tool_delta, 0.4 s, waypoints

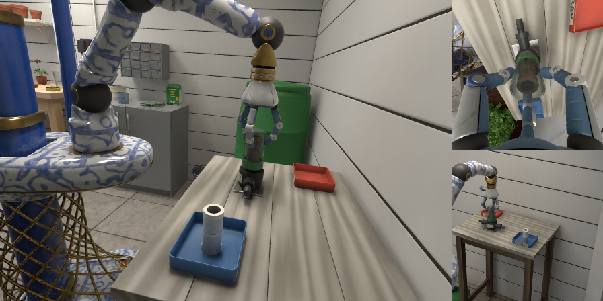R 88 170 601, -1 100 -1, 58 0 -81, 47, tips 0 -31 146, 27 16 146, -28 16 146. Camera 1150, 2 32 95, 100 -7 0

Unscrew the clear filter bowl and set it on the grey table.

R499500500500501393485t500530486i465480479m536480477
